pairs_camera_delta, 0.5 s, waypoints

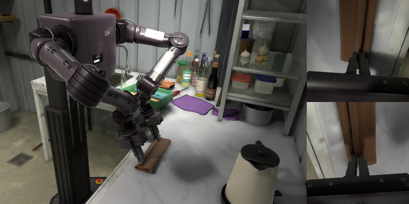R -51 243 1003, 35 91 24, 85 -20 -48, 5. L 18 173 1161, 34 91 24, -86 20 48, 5. Camera 676, 5 -91 -42

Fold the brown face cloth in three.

R: position x=+0 y=+0 z=+0 rotation rx=-0.1 ry=+0.0 rz=+0.0 grip=+15 | L: position x=+1 y=+0 z=+0 grip=+15
